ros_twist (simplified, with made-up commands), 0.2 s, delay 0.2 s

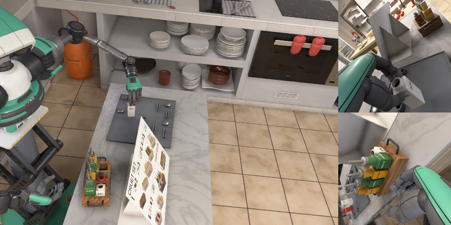R 322 -193 139, -2 100 -7, 68 -4 -74, 30, tips 15 24 125, 21 70 125, 4 69 125, -12 70 122, -28 72 109. L 389 401 130, 18 -28 -94, -51 80 -33, 29, tips 14 -23 124, 24 -66 126, 7 -67 126, -10 -41 57, -21 -40 52. Base. Camera 917 -818 1232, -19 73 -66, 94 32 9

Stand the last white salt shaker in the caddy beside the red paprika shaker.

right_twist: {linear: {x: 0.000, y: 0.000, z: 0.000}, angular: {x: 0.00, y: 0.00, z: 0.00}}
right_gripper: {position: 0.030}
right_thumb: {thumb_x: 0.000, thumb_y: 0.000, thumb_z: 0.000}
right_index: {index_x: 0.000, index_y: 0.000, index_z: 0.000}
right_middle: {middle_x: 0.000, middle_y: 0.000, middle_z: 0.000}
right_ring: {ring_x: 0.000, ring_y: 0.000, ring_z: 0.000}
right_little: {little_x: 0.000, little_y: 0.000, little_z: 0.000}
left_twist: {linear: {x: 0.030, y: -0.229, z: 0.036}, angular: {x: 0.01, y: 0.00, z: -0.03}}
left_gripper: {position: 0.014}
left_thumb: {thumb_x: 0.000, thumb_y: 0.000, thumb_z: 0.000}
left_index: {index_x: 0.000, index_y: 0.000, index_z: 0.000}
left_middle: {middle_x: 0.000, middle_y: 0.000, middle_z: 0.000}
left_ring: {ring_x: -0.005, ring_y: -0.004, ring_z: -0.004}
left_little: {little_x: -0.003, little_y: -0.008, little_z: -0.007}
cmd_vel: {linear: {x: 0.000, y: 0.000}, angular: {z: 0.00}}
